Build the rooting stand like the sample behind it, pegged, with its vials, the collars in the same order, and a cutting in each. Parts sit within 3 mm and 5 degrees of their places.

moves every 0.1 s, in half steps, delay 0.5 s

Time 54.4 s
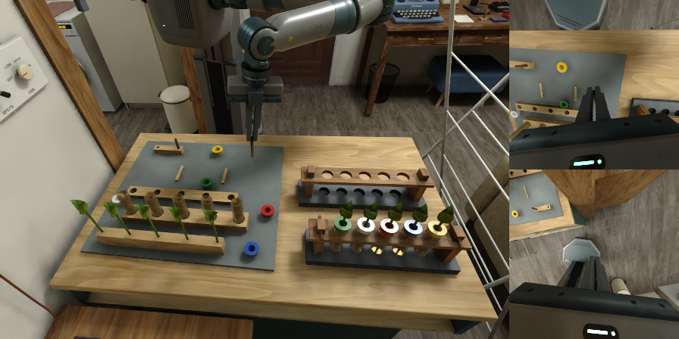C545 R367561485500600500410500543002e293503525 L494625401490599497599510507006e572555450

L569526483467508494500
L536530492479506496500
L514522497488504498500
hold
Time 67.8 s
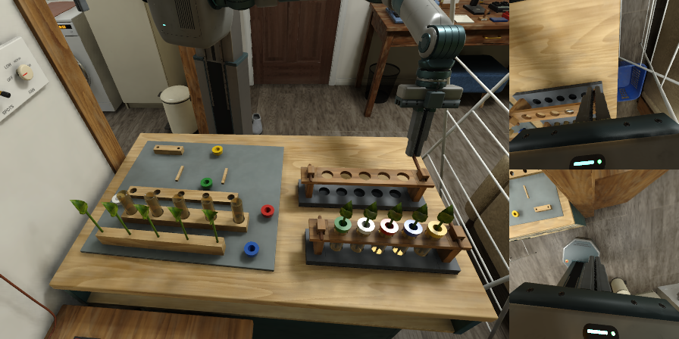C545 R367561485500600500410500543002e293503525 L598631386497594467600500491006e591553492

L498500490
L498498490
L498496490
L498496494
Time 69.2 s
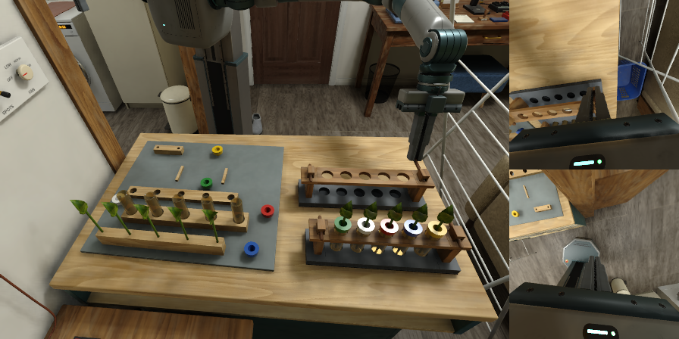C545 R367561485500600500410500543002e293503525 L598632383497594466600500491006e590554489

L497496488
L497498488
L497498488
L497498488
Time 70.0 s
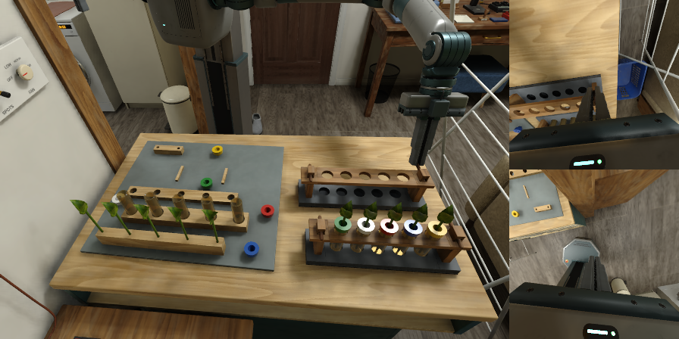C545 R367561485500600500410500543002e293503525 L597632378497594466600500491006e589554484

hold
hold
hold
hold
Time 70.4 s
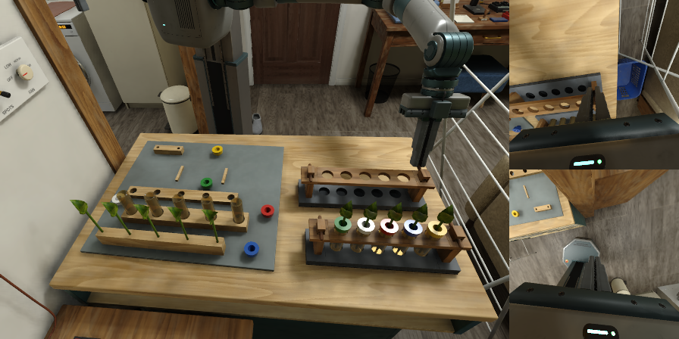C545 R367560485500600500410500543002e293503525 L597631377497594467600500491006e588554482

L500498506
L502498510499498498500
L500498506
L500496500
L497496493
L497496488
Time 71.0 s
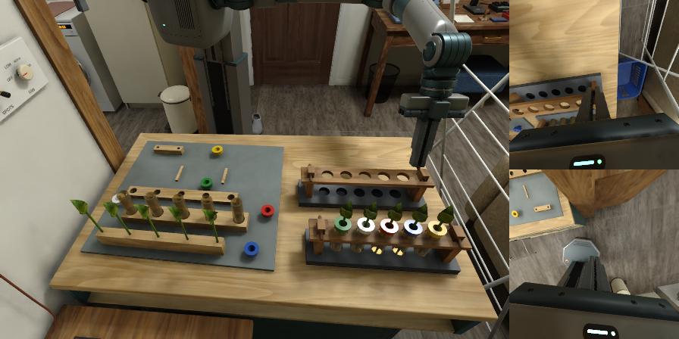C545 R367561485500600500410500543002e293503525 L597632377497594466600500491006e589554484

L497498488
L497498488
L498498490
L499498503500500500500
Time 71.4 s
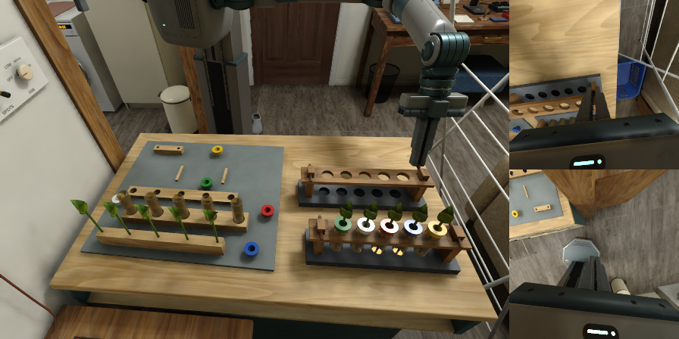C545 R367560485500600500410500543002e293503525 L598632378498594466600500492006e589554484

hold
hold
hold
hold
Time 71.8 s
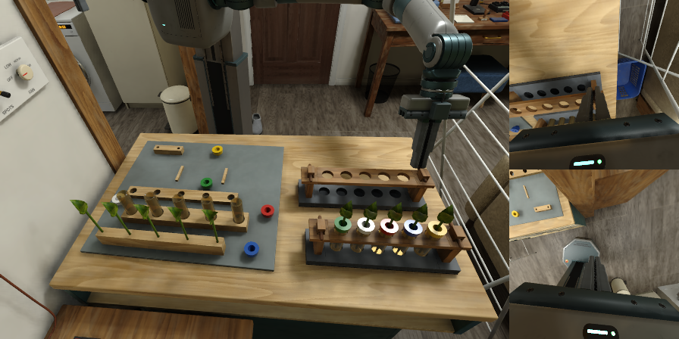C545 R367560485500600500410500543002e293503525 L597631376498594466600500492006e588554482

hold
hold
L500498506
L500500511498502501500
L501500508
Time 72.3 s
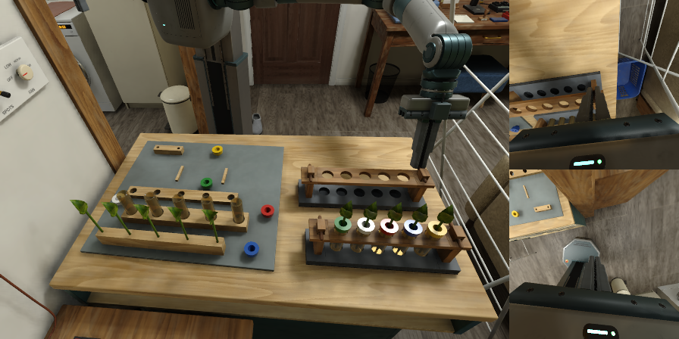C545 R367561485500600500410500543002e293503525 L597632376498594466600500492006e588554482

L499500503
L499500496
L497500493
L500500494
L499498503
hold
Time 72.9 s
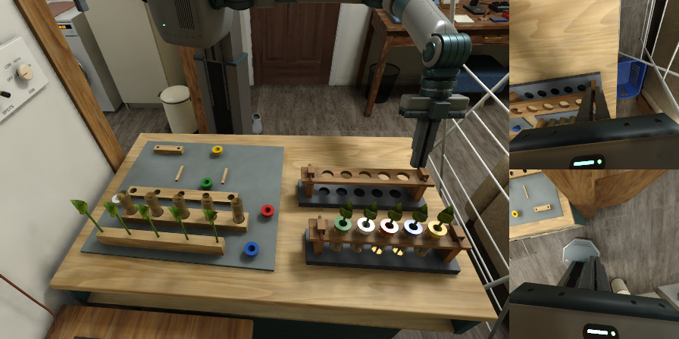C545 R367561485500600500410500543002e293503525 L597632376497594465600500491006e589554483

hold
hold
hold
hold
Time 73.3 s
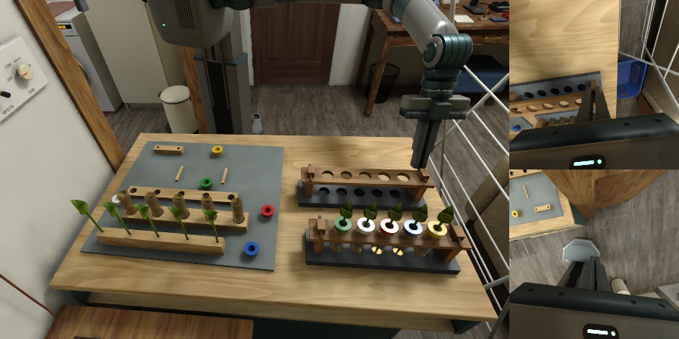C545 R367561485500600500410500543002e293503525 L597632375497594466600500491006e588554482

L500498504
L501500508503500501500
L500500511
L499500507503498501500
L499500503
L499500496
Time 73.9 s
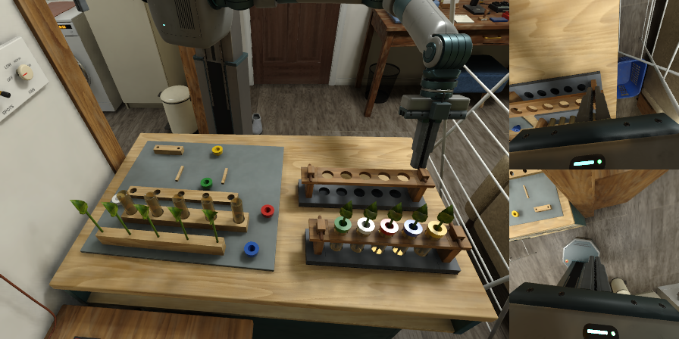C545 R367561485500600500410500543002e293503525 L597632376497594465600500491006e588554482

L498500494
L497500493
L499498503
hold
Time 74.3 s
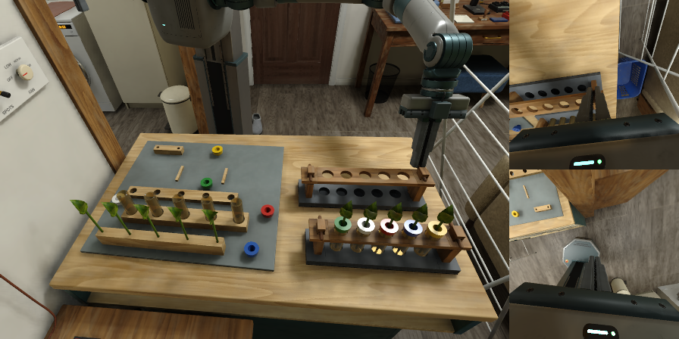C545 R367561485500600500410500543002e293503525 L597632376497594466600500491006e589554483

hold
hold
hold
hold
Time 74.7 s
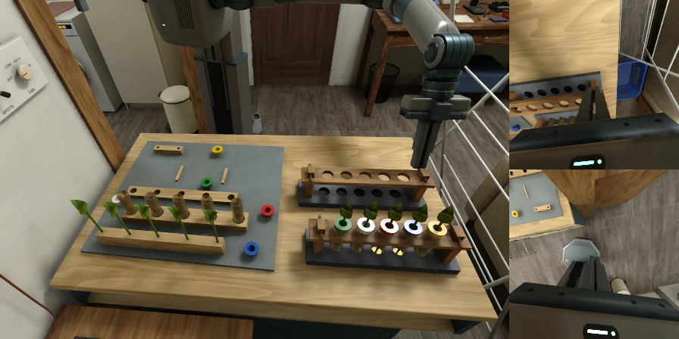C545 R367561485500600500410500543002e293503525 L597632375497594467600501492006e588554482

hold
L499500507
L499498509499502498500
hold
L499498503
L499498496
L497500493
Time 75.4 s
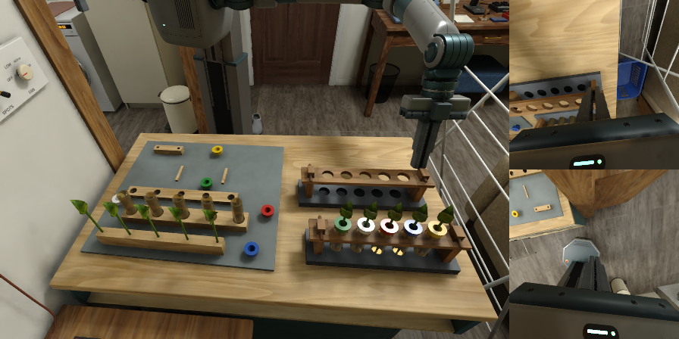C545 R367561485500600500410500543002e293503525 L597632376497594466600501492006e588554482

L497498493
L499498503
hold
hold
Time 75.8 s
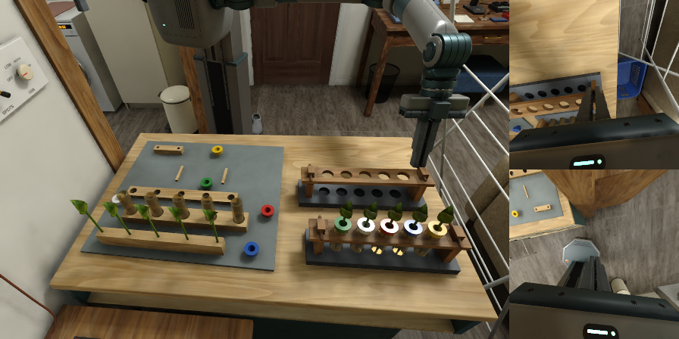C545 R367560485500600500410500543002e293503525 L597632376497594466600500491006e589554483

hold
hold
hold
L499498503500500500510
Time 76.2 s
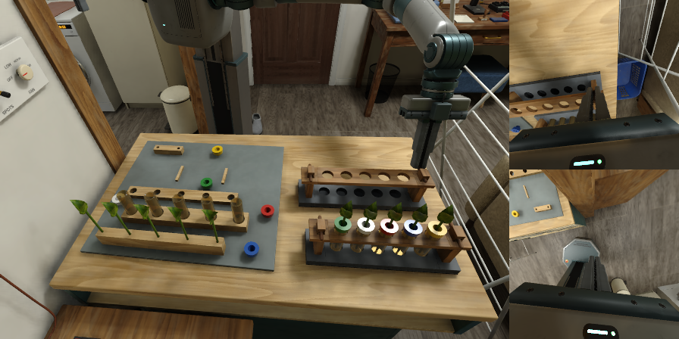C545 R367561485500600500410500543002e293503525 L597632376497594466600500491006e588554481

L499498503500500500507
hold
hold
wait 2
L497494503500500500495
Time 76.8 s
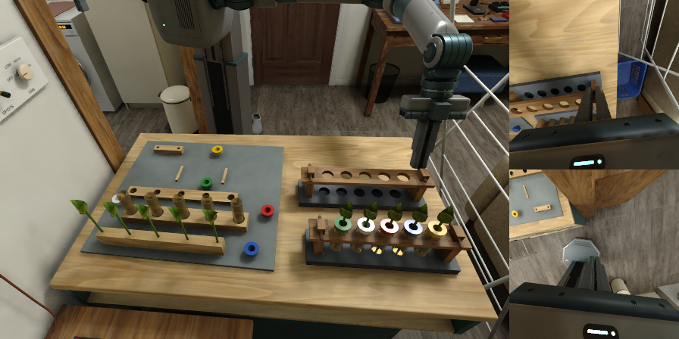C545 R367561485500600500410500543002e293503525 L597632376497594466600500491016e588554482

hold
L499494503500500500497
L499496503
hold
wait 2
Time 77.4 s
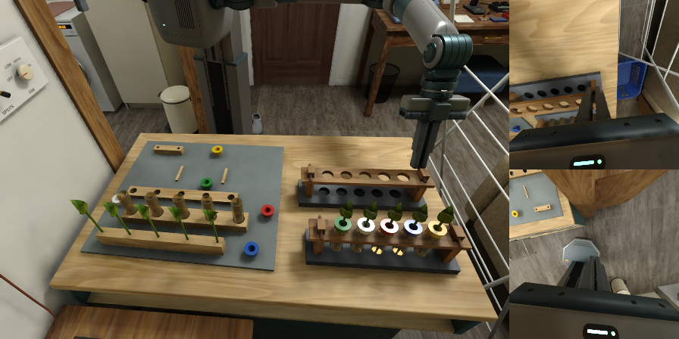C545 R367561485500600500410500543002e293503525 L597632376497594466600500491007e588554482

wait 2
L499498498
L499498496
L498498494
L497496493
L497496493
L498496494
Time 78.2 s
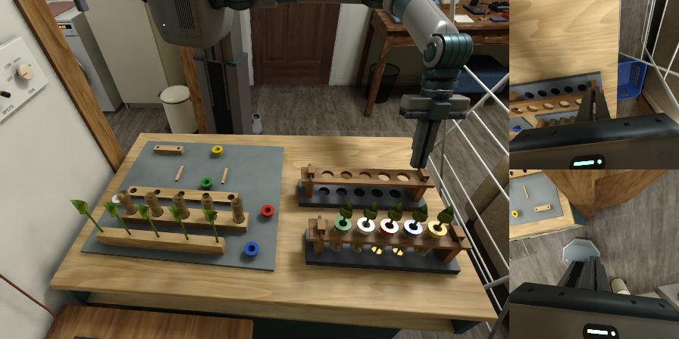C545 R367561485500600500410500543002e293503525 L597631376497594467600500491007e588554482

hold
hold
hold
L499496503500500500510
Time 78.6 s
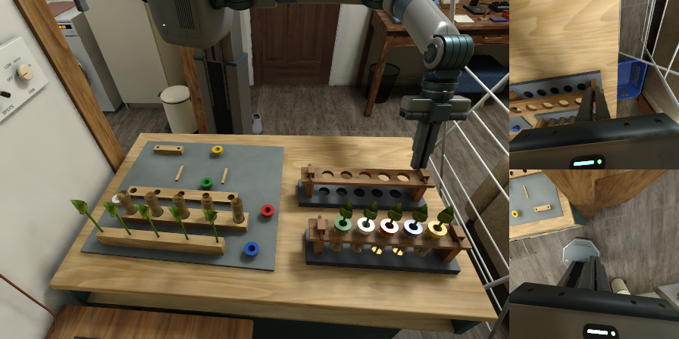C545 R367561485500600500410500543002e293503525 L597632374497594467600500491007e588554481

hold
hold
hold
L500492504
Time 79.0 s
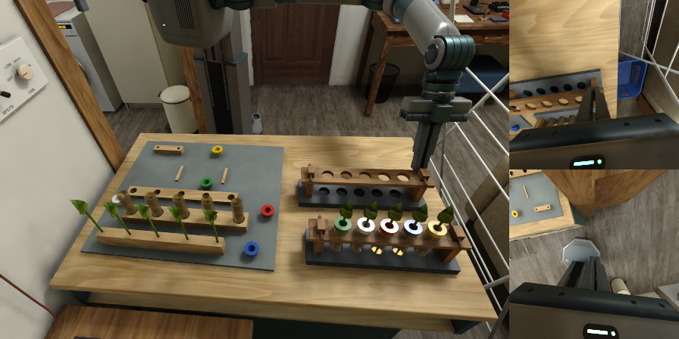C545 R367561485500600500410500543002e293503525 L597632373497594467600500491007e588554480

L500474511
L501452519
L495430526
L482422525501506497500
L446436511503516497500
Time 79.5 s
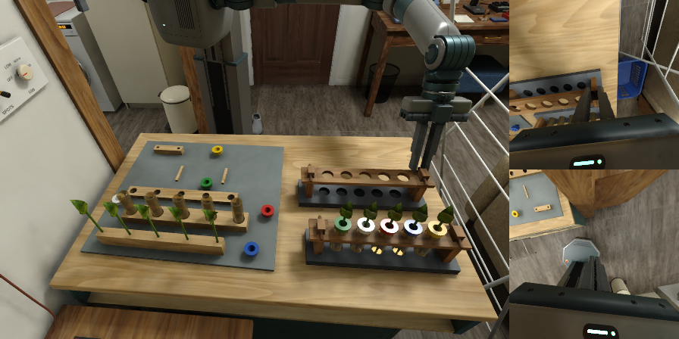C545 R367561485500600500410500543002e293503525 L597631373497594467600500491017e588554480

L411460493507528495524
L383484478509534494500
L372496472510538492500
L370500471510538492500
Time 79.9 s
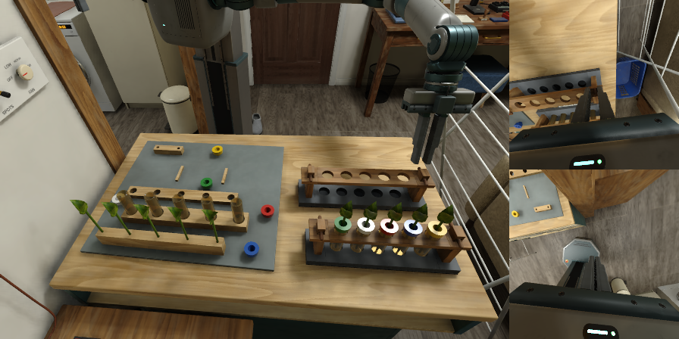C545 R367561485500600500410500543002e293503525 L597624376497594467600500491017e589553484

L368500471510540492500
L368500471509540494500
L368502471509540494500
L370502471509540494500
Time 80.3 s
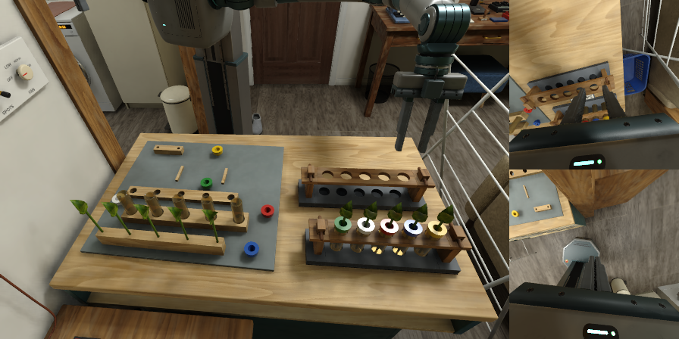C545 R367560485500600500410500543002e293503525 L585617375495595470598498478041e588553481

L370502471510540492500
L370500471510538492500
L369500469510538492500e436514405
L370500471508538493500e432510407
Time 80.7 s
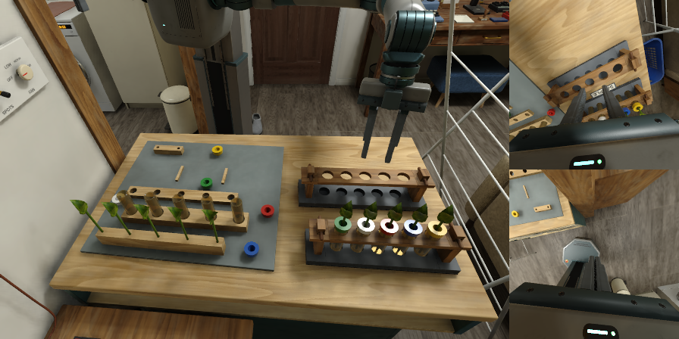C545 R367561485500600500410500543002e293503525 L563618370494597477590495456041e584554469

L371500470508540493500
L371500470508540493500
L371500470510540492500
L370502471510538492500
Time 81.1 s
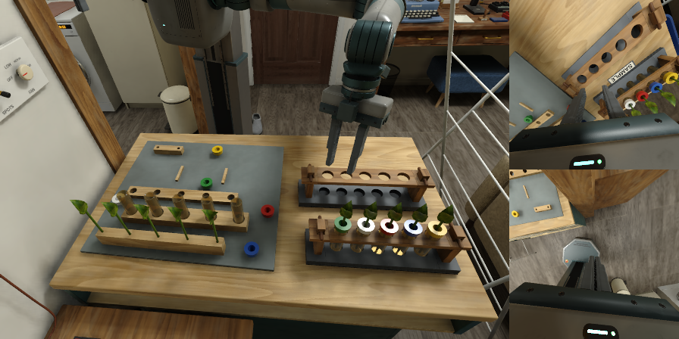C545 R367561485500600500410500543002e293503525 L541619364493598484577495437041e576557455

L371500470508538493500
L373500469508538493500
L381500472508536493500e388498426
L400500478507530495500
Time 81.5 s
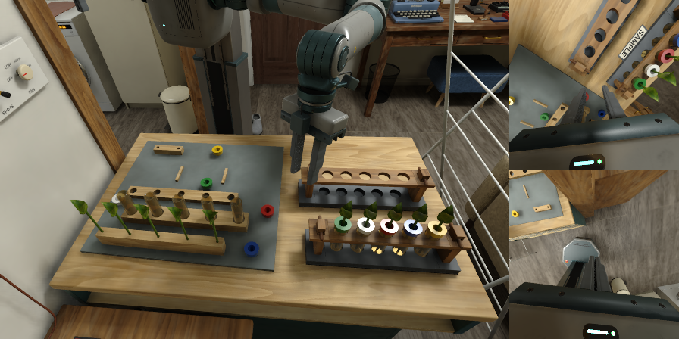C545 R367561485500600500410500543002e293503525 L519619358495599490560495420041e564559439

L427498484505522496500
L458498493
L482496499500506500500
hold
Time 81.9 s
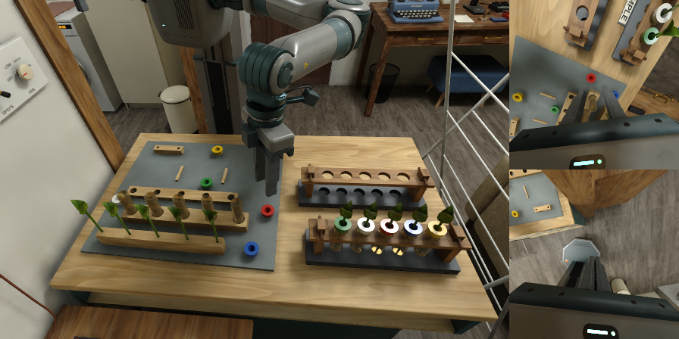C545 R367561485500600500410500543002e293503525 L498620352498600497541498409041e547561425

L499496503
hold
hold
L499506503
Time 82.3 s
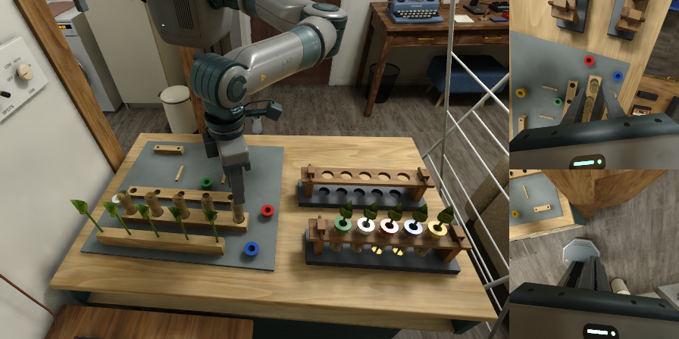C545 R367561485500600500410500543002e293503525 L483620349500600501527501404041e534560417

L499518503
L500532504
L500542504
L500544504
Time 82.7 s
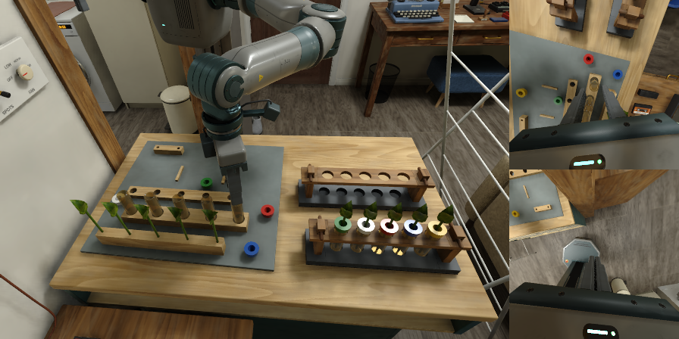C545 R367560485500600500410500543002e293503525 L483620348500600501526501403041e534560417

L499538503
L497526503
hold
hold
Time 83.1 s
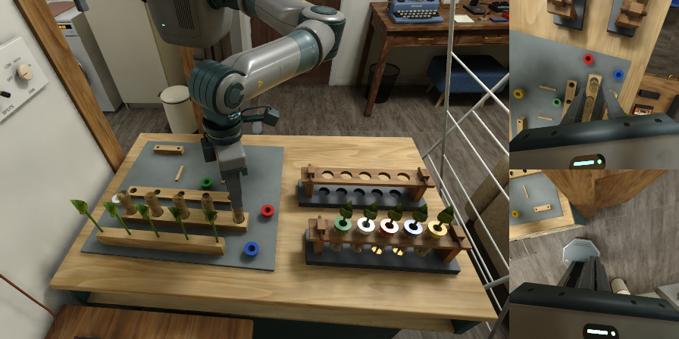C545 R367561485500600500410500543002e293503525 L483624348500600501526501403041e534561417

hold
L499498503497500499460
hold
hold
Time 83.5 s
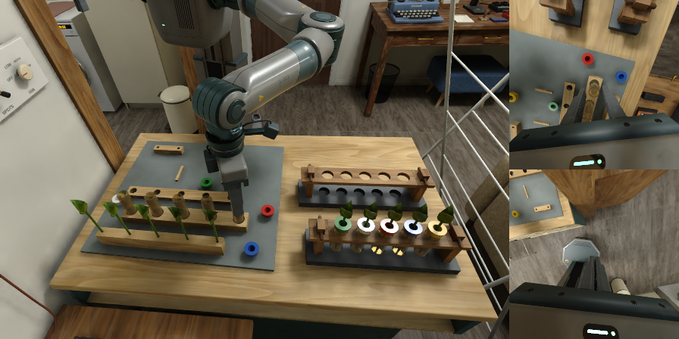C545 R367561485500600500410500543002e293503525 L483630349500600501526501403041e534564417

L501498502500500500500
L501492502
L501474502
L499450503
L500420504
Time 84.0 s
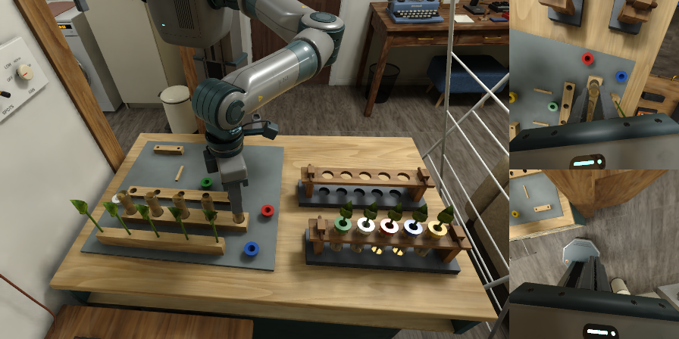C545 R367561485500600500410500543002e293503525 L483631349500600500526500403026e534565417

L507406506500502500500e496460495
L537410511500506500500e518460508
L571428517500510500500
L606454522500512500500
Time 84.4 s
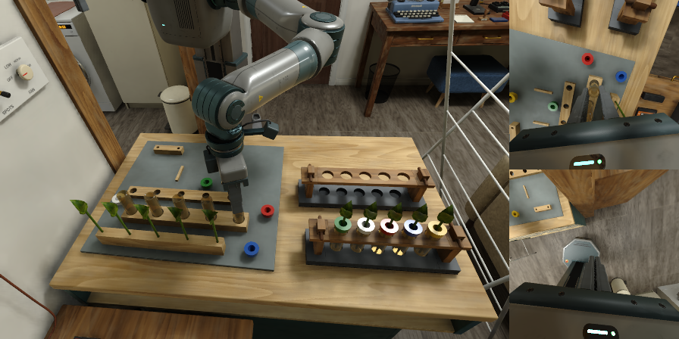C545 R367561485500600500410500543002e293503525 L483629348500600500526500403026e534563417

L625472527500512500500
L634484528500512500500
L636488527500512500500
L634488528502512499500
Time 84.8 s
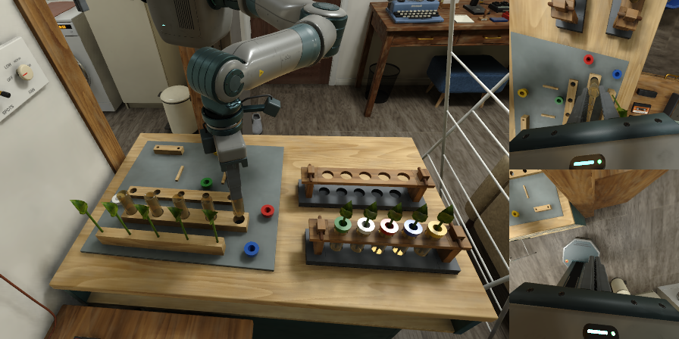C545 R367561485500600500410500543002e293503525 L484616349500600500525500403026e535558417

L634488528501512497500
L634488528499512498500
L634488528499512498500
L634488528500512500500
